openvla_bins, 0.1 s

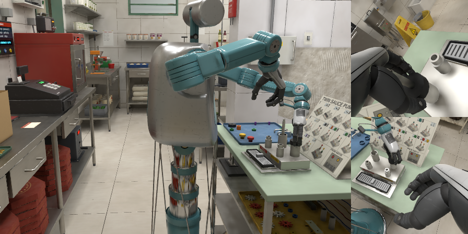R 302 -63 1109, -36 71 61, 93 29 21, 40, tips 15 19 125, 21 74 125, 4 74 125. L 518 103 1357, 1 98 21, 29 -21 93, 47, tips 15 -15 124, 24 -77 126, 7 -76 126. Base. Camera 529, 0 -97 -23

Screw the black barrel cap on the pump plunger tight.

128 128 128 128 128 128 107 128 128 128 128 128 128 128 128 128 129 128 128 127 117 124 135 128 128 128 128 128 128 128 128 128 128 128 128
